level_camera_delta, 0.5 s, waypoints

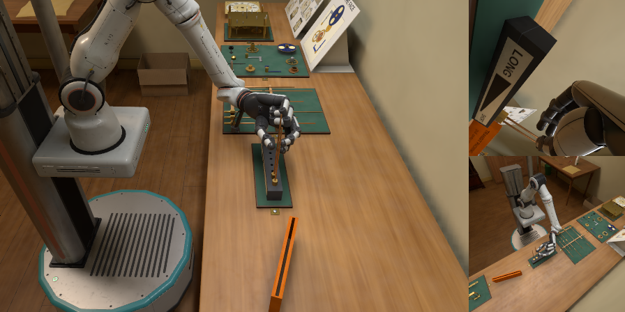R 122 604 721, -3 -5 -100, 100 -3 -3, 8, tips 20 51 177, 33 81 178, 8 81 178, -14 60 82, -31 58 74. Base. Camera 743, 1 67 74, 100 -1 0

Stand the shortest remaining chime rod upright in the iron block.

R495452560529471526501t501500500i500501500m500501500r500498512l501497509 B500500500
